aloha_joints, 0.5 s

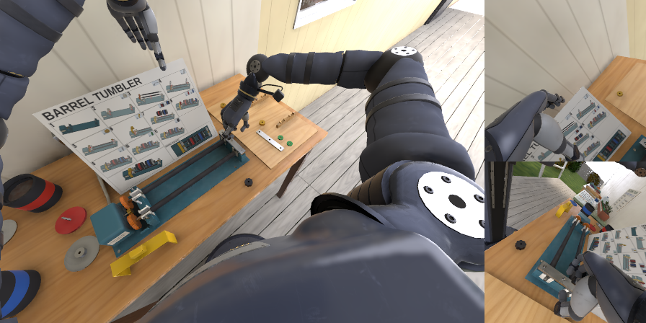R joints 90 52 -101 96 125 -65 -73, 476 -180 932, -1 -1 -100, -27 96 0, 19, tips 17 23 106, 17 71 107, 6 43 74, -10 40 66, -21 39 59. L joints 97 7 -66 76 56 -100 60, 611 -26 1178, 0 0 -100, -100 0 0, 96, tips 15 12 123, 21 -106 124, 4 -106 125, -13 -107 122, -28 -104 102. Torso joints 689. Base. Camera 112 -28 1385, 47 -22 -85, -43 -90 0
[1.701, 0.118, -1.158, 1.324, 0.983, -1.740, 1.048, 1.00, 0.015, 0.012, 0.123, 0.021, -0.106, 0.124, 0.004, -0.106, 0.125, -0.013, -0.107, 0.122, -0.028, -0.104, 0.102, 1.571, 0.910, -1.761, 1.676, 2.179, -1.136, -1.271, 0.20, 0.017, 0.023, 0.106, 0.017, 0.071, 0.107, 0.006, 0.043, 0.074, -0.010, 0.040, 0.066, -0.021, 0.039, 0.059, 0.689, 0.000, 0.000, 0.000]

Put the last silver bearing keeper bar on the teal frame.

[1.700, 0.118, -1.158, 1.325, 0.983, -1.740, 1.048, 1.00, 0.015, 0.012, 0.123, 0.021, -0.106, 0.124, 0.004, -0.106, 0.125, -0.013, -0.107, 0.122, -0.028, -0.104, 0.102, 1.520, 1.110, -1.757, 1.615, 2.198, -1.269, -1.547, 0.21, 0.017, 0.023, 0.106, 0.017, 0.071, 0.107, 0.006, 0.044, 0.074, -0.010, 0.040, 0.066, -0.021, 0.039, 0.059, 0.689, 0.000, 0.000, 0.000]
